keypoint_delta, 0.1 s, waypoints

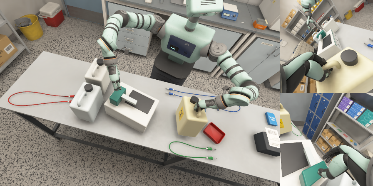R -44 596 411, 21 98 1, 4 0 -100, 28, tips 12 19 104, 20 60 105, 5 60 105. L 372 637 311, 1 100 0, 100 -1 -4, 0, tips 13 -39 100, 20 -42 105, 4 -32 97. Base. Camera 853, 9 85 52, 99 -11 0

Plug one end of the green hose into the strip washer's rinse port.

R500500502498500504499500495t500499500i499501500m500500500 L504486524497501501497501501t507466474i492523486m499506496 B500501500
